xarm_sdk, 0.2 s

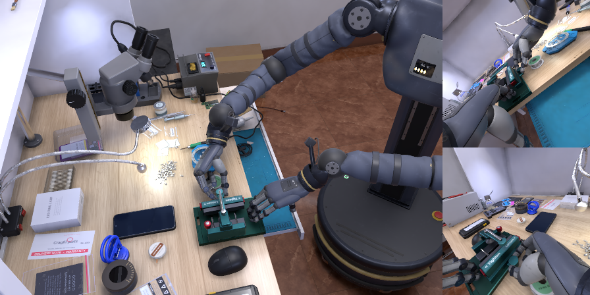R 617 -359 36, 30 65 -69, 91 -41 1, 6, tips 14 32 124, 16 63 125, 6 43 71, -10 40 63, -21 39 56. L 572 -221 16, 14 -14 -98, -67 72 -20, 96, tips 15 12 123, 21 -106 124, 4 -107 125, -13 -107 122, -28 -104 102. Camera 1154 74 923, -55 -43 -71, -57 82 -5
right.set_servo_cartesian([617.2, -359.4, 36.3, 179.6, -46.0, 66.1])
right.set_gripper_position(54)
right.move_thumb(14.1, 32.0, 123.7)
right.move_index(15.8, 62.6, 125.3)
right.move_middle(6.0, 43.5, 70.7)
right.move_ring(-9.9, 39.9, 62.7)
right.move_little(-20.9, 39.3, 56.2)
left.set_servo_cartesian([572.0, -220.5, 16.2, -168.7, 0.5, -137.1])
left.set_gripper_position(850)
left.move_thumb(15.1, 12.3, 123.0)
left.move_index(21.1, -105.8, 123.8)
left.move_middle(3.9, -106.7, 125.0)
left.move_ring(-12.5, -106.9, 121.6)
left.move_little(-28.1, -104.4, 102.2)

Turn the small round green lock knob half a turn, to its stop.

right.set_servo_cartesian([615.8, -358.2, 34.9, 179.8, -46.0, 60.1])
right.set_gripper_position(0)
right.move_thumb(19.1, 64.6, 108.2)
right.move_index(22.4, 27.7, 107.4)
right.move_middle(6.0, 43.5, 67.7)
right.move_ring(-10.0, 40.0, 61.3)
right.move_little(-20.9, 39.3, 54.2)
left.set_servo_cartesian([568.7, -215.5, -13.0, -175.2, 0.0, -137.1])
left.set_gripper_position(785)
left.move_thumb(15.1, 12.0, 123.1)
left.move_index(21.0, -105.6, 123.9)
left.move_middle(6.8, -83.9, 129.0)
